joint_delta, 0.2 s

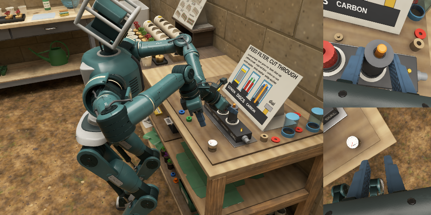R joints 139 67 -119 126 -82 81 56, 405 -268 235, 34 1 -94, 1 -100 -1, 23. L joints 101 -4 -111 81 -125 84 111, 569 -41 129, 73 24 -65, 31 -95 0, 38. Torso joints 334. Base. Camera 306 -1074 834, -5 83 -55, 100 3 -4

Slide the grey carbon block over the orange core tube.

L500500500500500500500513 B500500500
